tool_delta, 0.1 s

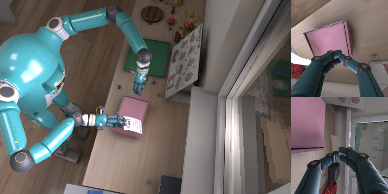R -71 1241 584, 96 29 6, 29 -96 2, 0, tips 0 -8 145, 12 5 146, -12 5 146. L 7 1249 774, -9 95 -30, 52 30 80, 0, tips 0 6 144, 12 -2 146, -12 -2 146. Base. Camera 2234, 3 86 51, 100 -3 0

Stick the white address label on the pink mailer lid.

R496499503500500500501t500508496i500493497m500495497 L496499503500500500500t500499500i500501499m500501499 B500500500
